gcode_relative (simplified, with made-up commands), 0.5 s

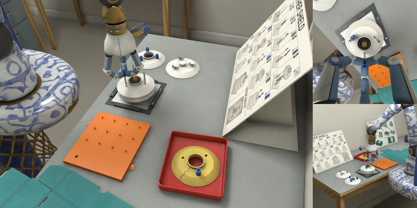R 384 119 94, 0 -1 -100, 47 -88 1, 7, tips 0 -12 132, 10 5 132, -11 6 132. Base. Camera 729 -473 614, -28 67 -69, 94 34 -6

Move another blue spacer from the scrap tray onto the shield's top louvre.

G91 G1 X-0.2 Y-0.1 Z-22.2 A0.0 B0.0 C0.0 S0.0
